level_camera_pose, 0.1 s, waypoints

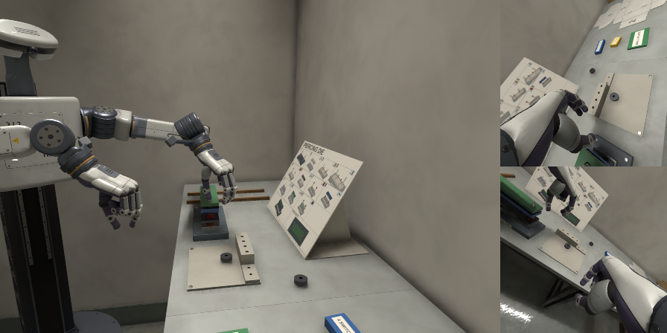R -276 269 640, 5 100 1, 99 -5 14, 8, tips 15 30 124, 15 63 125, 7 43 74, -10 40 66, -22 39 59. L -95 282 856, 0 100 1, -87 -1 49, 43, tips 15 -18 125, 23 -76 125, 6 -77 126, -10 -40 66, -22 -39 60. Base. Camera 1209, 0 22 98, 100 0 0
R431567410505600501599495514008t500500500i500500500m500500500r500500500l500500500 L476570464500600501413499549043t500500500i500500500m500500500r500500500l500500500 B500500500

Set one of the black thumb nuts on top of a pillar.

Rr500500499 L481577449500600501434500575044t500501500r500499498l501500499
